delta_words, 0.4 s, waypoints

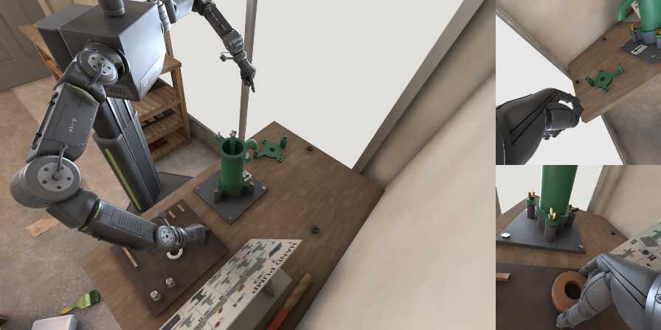R -124 814 349, -9 94 33, 96 0 27, 50, tips 12 -4 105, 13 80 106, 6 37 62, -9 34 55, -18 33 50. L 40 636 1020, 0 100 0, -84 0 55, 0, tips 28 -65 80, 24 -89 104, 5 -34 54, -8 -31 49, -19 -32 46. Base. Camera 839, 6 77 64, 100 -7 0

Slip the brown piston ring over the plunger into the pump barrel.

R right 0 close 19t501511501i500495501m500500498r500500498l500500498 L right 0 tipaway 0t500500500i501497498m500500500r500500500l501500501 B500500500
